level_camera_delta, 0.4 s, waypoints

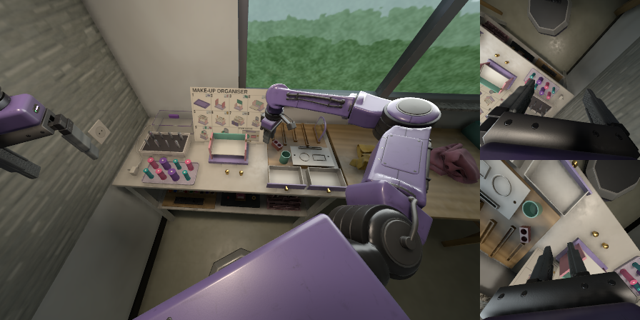R 129 531 502, 0 100 0, -62 0 -79, 30. L -356 261 186, 0 100 0, -90 0 -44, 94. Base. Head -26 54. Camera 730, 0 81 58, 100 0 0

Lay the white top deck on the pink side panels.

R647558510499465499500 L499500500 B500500500
